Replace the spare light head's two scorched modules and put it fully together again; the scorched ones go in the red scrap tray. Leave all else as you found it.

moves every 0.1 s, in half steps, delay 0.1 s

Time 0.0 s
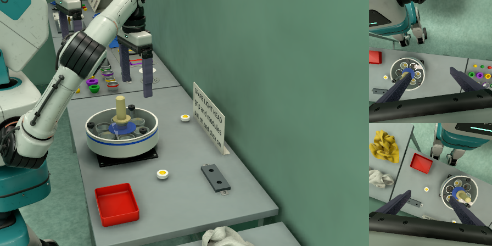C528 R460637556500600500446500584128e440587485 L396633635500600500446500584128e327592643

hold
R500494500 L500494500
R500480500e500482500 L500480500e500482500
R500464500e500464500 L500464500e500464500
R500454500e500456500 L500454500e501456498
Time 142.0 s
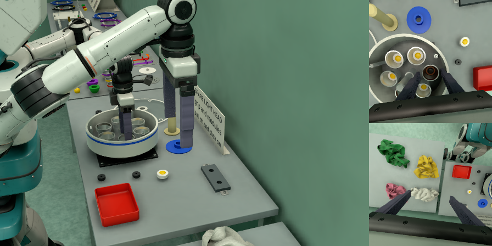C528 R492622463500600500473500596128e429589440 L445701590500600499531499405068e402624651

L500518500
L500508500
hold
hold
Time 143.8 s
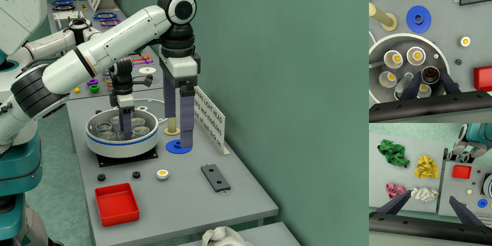C528 R492622463500600500473500596128e429589440 L445697590500600499531499405057e401622651

L504428498
L519438487
L536454475
L562470465
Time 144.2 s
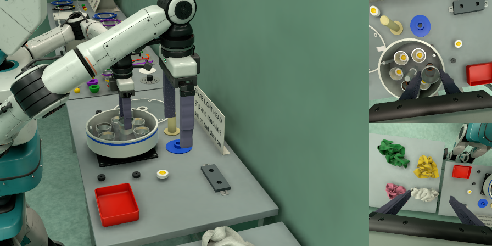C528 R492622463500600500473500596128e429589441 L448683588500600499531499405057e403616647

L582486459
L597502463
L602516472
L600534488
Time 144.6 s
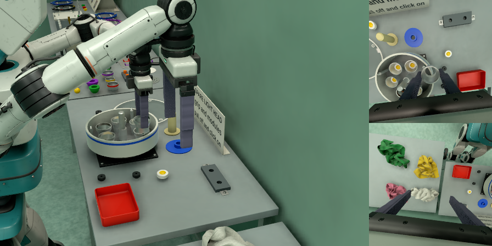C528 R492622463500600500473500596128e429589440 L466681580499600499531500405057e415617631

L595552500
L586568508
L572580512
L551586513
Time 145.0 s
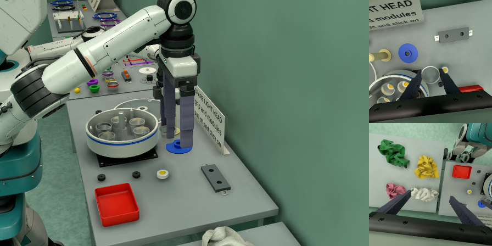C528 R492622463500600500473500596128e429589440 L485693579499600499531499405057e422626617

L532586511
L518572507
L507554503
L503534503
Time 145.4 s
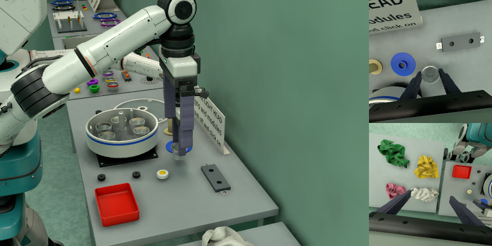C528 R492622463500600500473500596128e429589440 L492709581499600499531499405057e424635613

L502520501501500498511
L500510500
hold
hold
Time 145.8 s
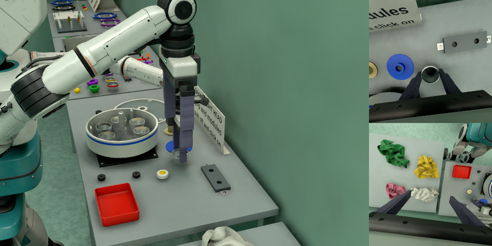C528 R492622463500600500473500596128e429589440 L492713581500600500531500405057e424636613

hold
hold
hold
hold
L500490500
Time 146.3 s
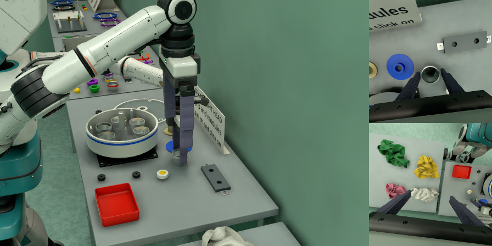C528 R492622463500600500473500596128e429589440 L492713581500600500531500405068e424637613

L499478502
L497458500
L494440501500500500482
L479424504
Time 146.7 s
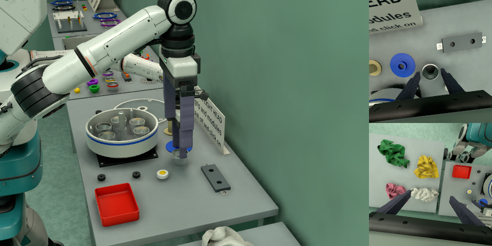C528 R492622463500600500473500596128e429589440 L491704581501600500531500405068e424632614

L458418507e482446547
L435426514e469442567
L415442516e460456578
L401466517e456474580
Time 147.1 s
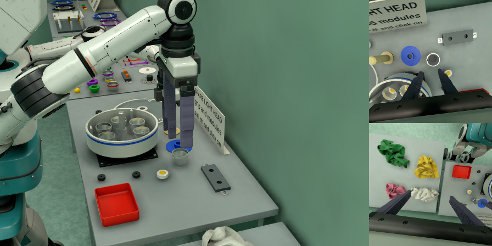C528 R492622463500600500473500596128e429589440 L478688584501600500531500405050e417620629

L395484518e450482578
L394500520e446488572
L397514519
L411524515
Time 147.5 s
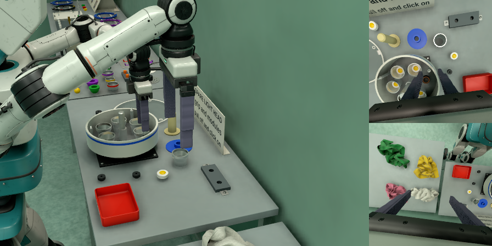C528 R492622463500600500473500596128e429589441 L455688588502600500531499405050e405618645

L429532512
L458542507
L483550502
L496542499
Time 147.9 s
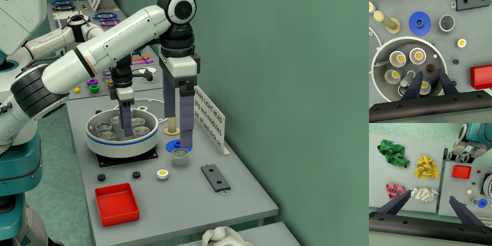C528 R492622463500600500473500596128e429589441 L445696590501600500531500405050e401621651

L498528499
L500514500
hold
hold
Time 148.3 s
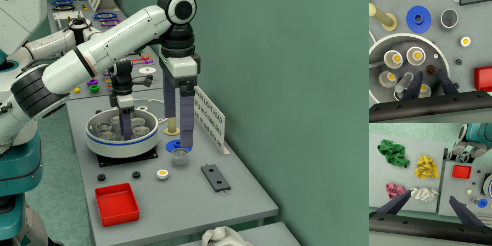C528 R492622463500600500473500596128e429589441 L445700590500600500531500405050e402623651

L502508501
L502516501
L500522500
L500526500
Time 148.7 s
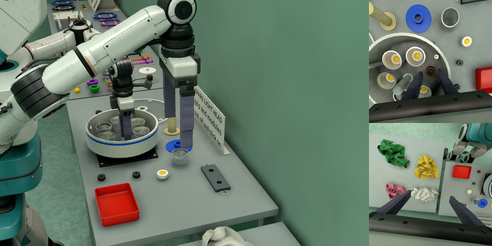C528 R492622463500600500473500596128e429589441 L445703590500600500531500405050e402625651

L500528500
L500528500
L500520500
L500512500
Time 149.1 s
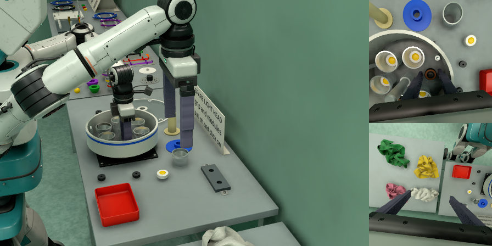C528 R492622463500600500473500596128e429589441 L445709590500600500531500405050e403627651

L500506500
hold
hold
L500500500499500502476
hold
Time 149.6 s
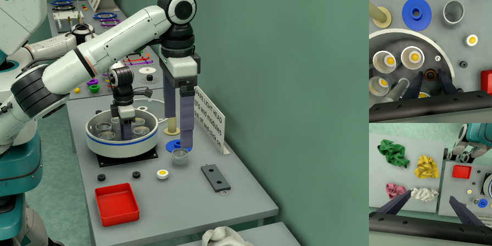C528 R492622463500600500473500596128e429589441 L445709590500600500531500405050e403628651

hold
hold
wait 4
L500492500
L500484500
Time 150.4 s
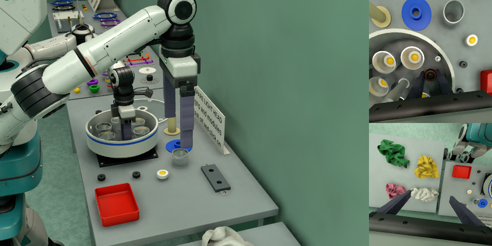C528 R492622463500600500473500596128e429589441 L445709590500600499531499405036e403628651

L500472500
L500460500
L500446500501500498500
L499450502
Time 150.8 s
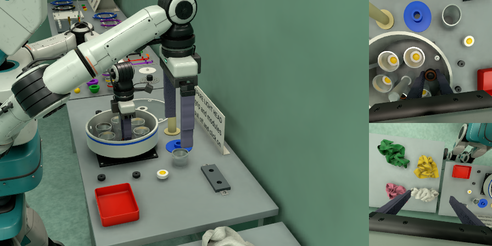C528 R492622463500600500473500596128e429589441 L445702590500600499531499405036e402625651

L502448501e494466498
L501444496e497466495
L499452479
L499466460
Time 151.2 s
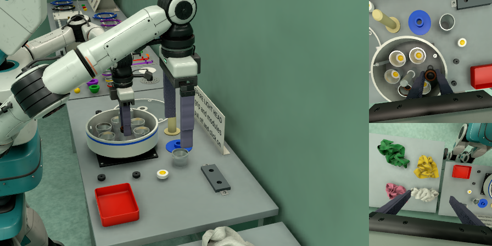C528 R492622463500600500473500596128e429589441 L445691588500600499531499405036e402619649

L499482435
L499492412
L498500401
L498508398
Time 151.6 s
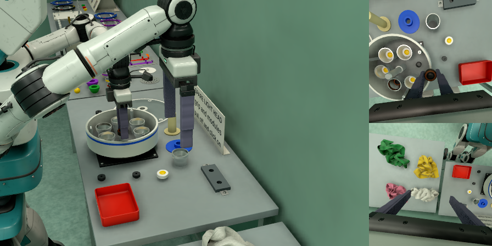C528 R492622463500600500473500596128e429589441 L445689570499600500531500405036e411616637

L498514398
L498518398
L497524399
L498528401
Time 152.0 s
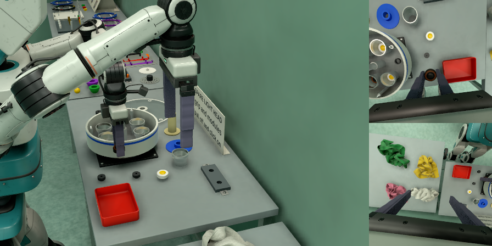C528 R492622463500600500473500596128e429589441 L444693548499600500531500405036e420618618

L499534406
L498540413
L498544429
L499544450
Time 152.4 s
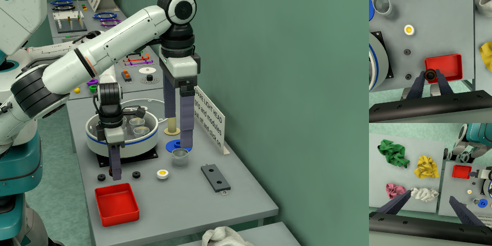C528 R492622463500600500473500596128e429589441 L443701529499600500531500405036e425623601

L500534474
L500524490
L500512497
L500504500
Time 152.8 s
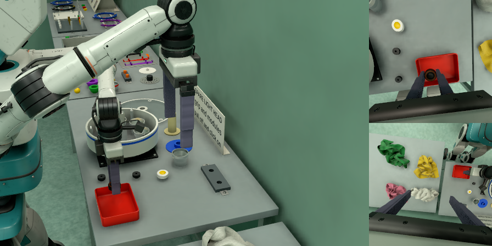C528 R492622463500600500473500596128e429589441 L443707525500600500531500405036e425626597

hold
hold
L500508500
L498518499
L498528499
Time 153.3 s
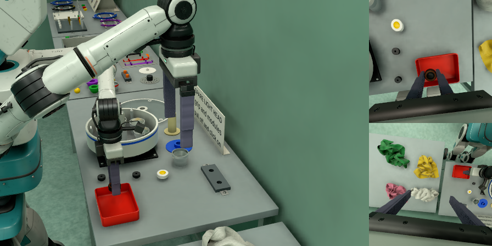C528 R492622463500600500473500596128e429589441 L443708525500600500531500405036e425627597

L498532499
L500532500
L499530502
L500524500
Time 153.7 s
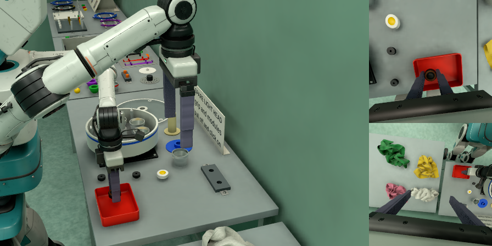C528 R492622463500600500473500596128e429589441 L443715525500600500531500405036e426631596

L500516500500500500510
L500508500
hold
L500500500
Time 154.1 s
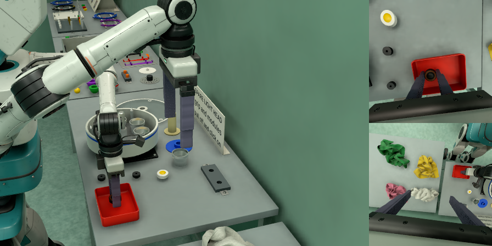C528 R492622463500600500473500596128e429589441 L443718525500600500531500405036e426632596

hold
hold
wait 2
L500492500
L500480500
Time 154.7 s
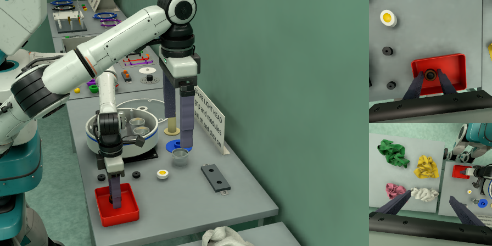C528 R492622463500600500473500596128e429589441 L443718525500600500531500405046e426631596

L502466501
L505456507500500500504
L522458523
L540466540
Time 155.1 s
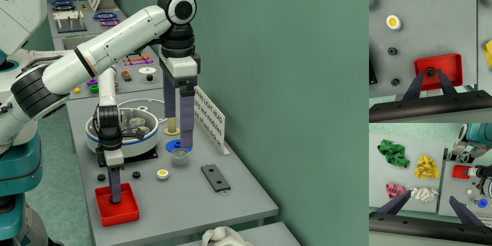C528 R492622463500600500473500596128e429589441 L444710526500600499530500405046e425627599

L557476557
L565488566
L570496569
L570502569
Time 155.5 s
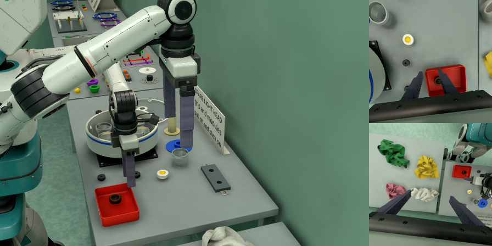C528 R492622463500600500473500596128e429589441 L457706539499600499531500405050e425627607

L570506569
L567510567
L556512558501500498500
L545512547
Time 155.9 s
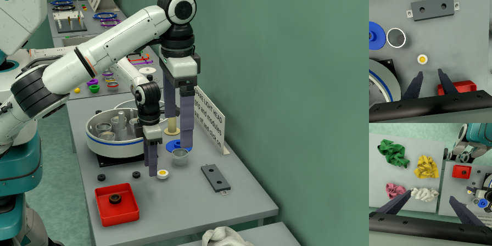C528 R492622463500600500473500596128e429589441 L472707554499600499531500405050e424630611

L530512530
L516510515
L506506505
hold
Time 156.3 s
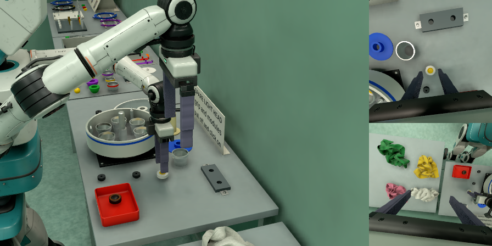C528 R492622463500600500473500596128e429589441 L478710560500600500531500405050e424631611

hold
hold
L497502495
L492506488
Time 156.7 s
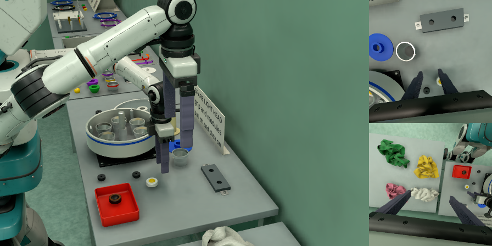C528 R492622463500600500473500596128e429589441 L478710559500600500531500405050e424631611

L493520489
L497532495
L498534499
L500532500
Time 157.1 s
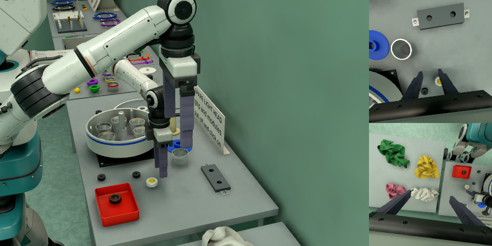C528 R492622463500600500473500596128e429589441 L476715558500600500531500405050e425634610

L500524500
L500514500501500498500
L500506500
hold
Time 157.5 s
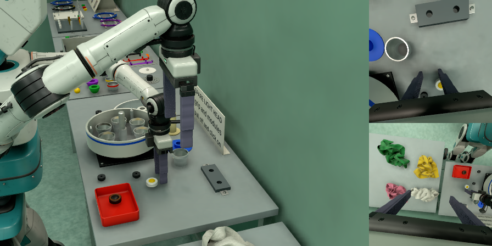C528 R492622463500600500473500596128e429589441 L476719558500600500531500405050e425636610

hold
L500500500500500500476
hold
L500502500
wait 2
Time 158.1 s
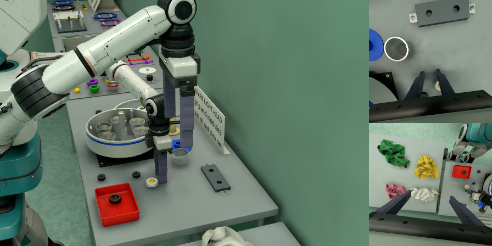C528 R492622463500600500473500596128e429589441 L476720558500600500531500405026e425636610

hold
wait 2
L500480500
L500462500500500500524
L502456501
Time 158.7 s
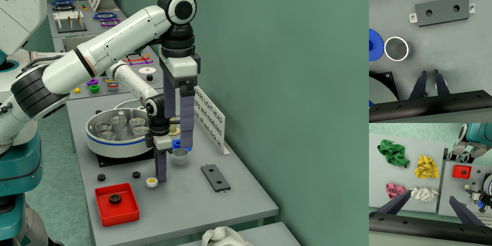C528 R492622463500600500473500596128e429589441 L476717558500600500531500405026e425634610

L500460500
L500476500
L500492500
hold
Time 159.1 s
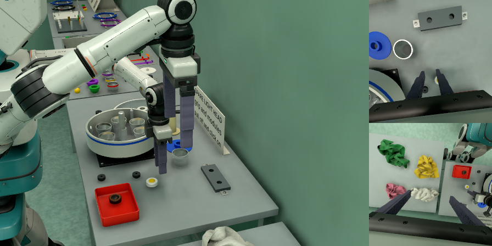C528 R492622463500600500473500596128e429589441 L476710558500600500531500405050e424631611

L500500500
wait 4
L497494497
L493488492
L485486480
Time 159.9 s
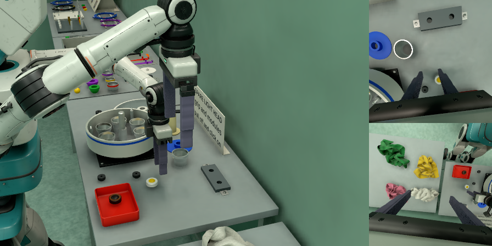C528 R492622463500600500473500596128e429589441 L476709557500600500531500405050e424630611

L476490465499500502500
L473498460
L475506464
L483512476e502496488
